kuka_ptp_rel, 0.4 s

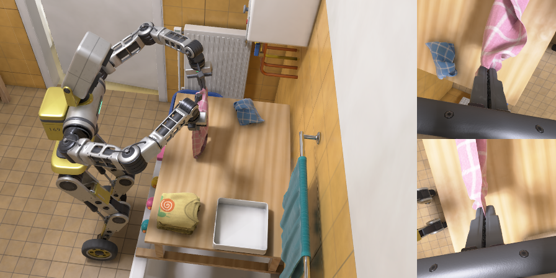R joints 112 26 -94 78 -68 79 -32, 525 -53 1115, 15 33 -93, 99 -11 12, 2. L joints 117 32 -97 75 -76 92 -48, 545 170 1140, 21 -6 -98, -98 1 -21, 2. Torso joints 402. Base. Camera 545 -1208 2484, 2 62 -78, 100 2 4

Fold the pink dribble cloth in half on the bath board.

R: PTP_REL {A1 2.60, A2 -2.94, A3 -0.46, A4 -3.78, A5 -0.74, A6 4.36, A7 -0.76}
R: GRIP(0.5)
L: PTP_REL {A1 -0.96, A2 -0.40, A3 0.57, A4 -1.80, A5 0.61, A6 -0.01, A7 -4.34}
L: GRIP(1.4)
